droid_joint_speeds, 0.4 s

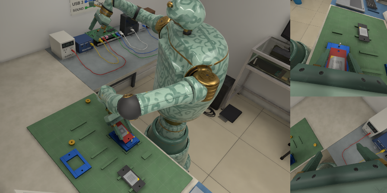R joints 55 72 -20 127 119 -117 -107, 448 -345 298, 49 9 -87, 18 -98 -1, 110. L joints 95 14 -122 96 147 -128 68, 348 190 57, -38 64 -67, 86 52 1, 55. Torso joints 324. Base. Camera 537 840 935, -27 -69 -68, -96 24 13

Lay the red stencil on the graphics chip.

[0.00, 0.00, 0.00, 0.00, 0.00, 0.00, 0.00, 0.00, 0.01, -0.06, -0.04, -0.08, 0.10, -0.03, -0.01, 0.59, 0.000, 0.000, 0.000, 0.000]
